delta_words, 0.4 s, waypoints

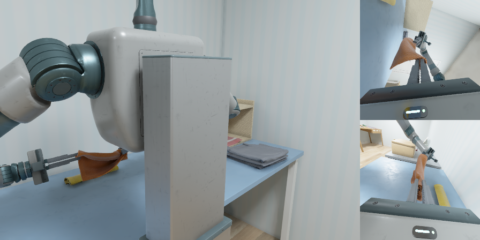R -261 391 1106, -71 31 -63, -68 -8 73, 13. L -417 374 973, 87 -12 49, -28 -92 28, 5. Base. Camera 563, 0 22 98, 100 -1 0

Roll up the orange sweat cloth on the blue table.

R right 2 near 6 tipaway 0 close 3 L right 2 up 5 near 7 tipnear 6 tipright 6 close 1 B500500500
